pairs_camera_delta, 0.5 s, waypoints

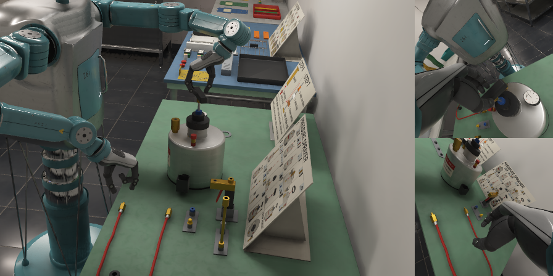R -229 134 1163, -6 88 48, 91 -15 39, 20, tips 15 22 124, 15 72 126, 6 43 74. L -24 -159 1409, -6 88 48, 98 -4 20, 24, tips 15 -27 124, 24 -67 125, 6 -65 125. Base. Camera 868, 6 -88 -48

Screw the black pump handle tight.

R: position x=+0 y=+1 z=+0 rotation rx=+0.0 ry=+0.0 rz=+0.2 grip=-1 thumb thumb_x=+0 thumb_y=+0 thumb_z=+0 index index_x=+0 index_y=-1 index_z=+0 middle middle_x=+0 middle_y=+0 middle_z=-1 | L: position x=+1 y=-9 z=-5 rotation rx=+2.6 ry=-35.5 rz=-19.3 grip=+16 thumb thumb_x=+1 thumb_y=+8 thumb_z=+0 index index_x=+0 index_y=-7 index_z=+1 middle middle_x=+0 middle_y=-8 middle_z=+1 | base forward=+0 left=+1 turn_left=+0.0
